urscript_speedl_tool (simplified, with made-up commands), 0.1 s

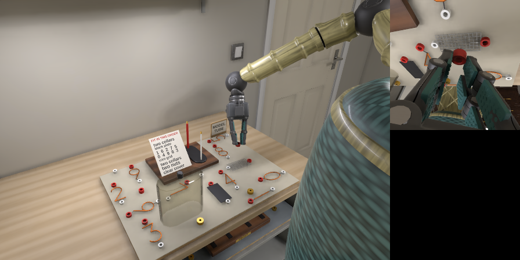R 163 536 873, 2 87 -50, 100 0 4, 19. Base. Camera 648, -1 49 87, 100 2 0

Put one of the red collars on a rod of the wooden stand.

speedl(in_tool([0.010, -0.237, -0.154, 0.36, 0.00, 0.77]), a=5)
rq_move(222)
set_base([0.000, 0.000, 0.00])
